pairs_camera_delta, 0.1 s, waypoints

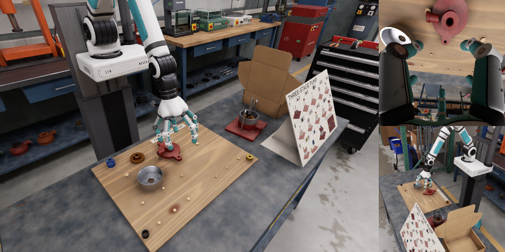R -38 37 743, 19 90 39, 98 -14 -14, 123, tips 0 -69 147, 66 -21 147, 40 56 147, -41 57 147, -66 -22 147. Base. Camera 609, 1 -81 -59

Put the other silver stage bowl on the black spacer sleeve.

position x=-22 y=+14 z=-11 rotation rx=-0.8 ry=-0.4 rz=+1.1 grip=+1 thumb thumb_x=+0 thumb_y=+0 thumb_z=+0 index index_x=+0 index_y=+0 index_z=+0 middle middle_x=+0 middle_y=-1 middle_z=+0 ring ring_x=-1 ring_y=+1 ring_z=+0 little little_x=+0 little_y=+0 little_z=+0 | base forward=+0 left=+0 turn_left=+0.0
